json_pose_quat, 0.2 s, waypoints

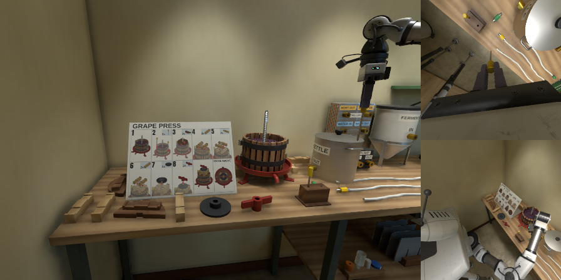R 694 -131 361, -3 -1 -100, 87 -50 -2, 14. Base. Camera 60 402 407, 96 -3 -26, -3 -100 1
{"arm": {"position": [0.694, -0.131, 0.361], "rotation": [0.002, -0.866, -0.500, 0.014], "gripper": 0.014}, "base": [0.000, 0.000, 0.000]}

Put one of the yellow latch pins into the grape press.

{"arm": {"position": [0.694, -0.130, 0.360], "rotation": [0.002, -0.866, -0.500, 0.013], "gripper": 0.000}, "base": [0.006, 0.003, 0.010]}
